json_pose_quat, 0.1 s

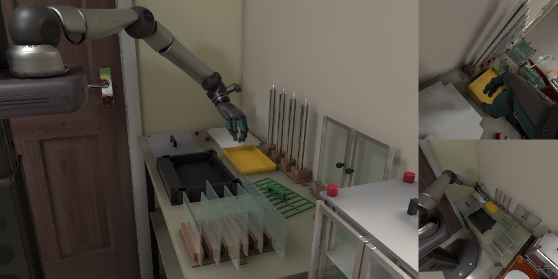R 650 175 52, 5 -16 -98, 29 -94 17, 19, tips 15 30 125, 23 63 125, 6 64 125, -10 40 66, -22 39 59. Base. Camera 193 -962 506, 27 90 -35, 96 -29 -1
{"arm": {"position": [0.650, 0.175, 0.052], "rotation": [0.085, 0.985, 0.151, 0.015], "gripper": 0.019, "thumb": [0.015, 0.030, 0.125], "index": [0.023, 0.063, 0.125], "middle": [0.006, 0.064, 0.125], "ring": [-0.010, 0.040, 0.066], "little": [-0.022, 0.039, 0.059]}, "base": [0.000, 0.000, 0.000]}

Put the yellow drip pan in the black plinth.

{"arm": {"position": [0.646, 0.174, 0.037], "thumb": [0.015, 0.030, 0.124], "index": [0.023, 0.064, 0.125], "middle": [0.006, 0.064, 0.126], "ring": [-0.010, 0.040, 0.067], "little": [-0.021, 0.039, 0.059]}}
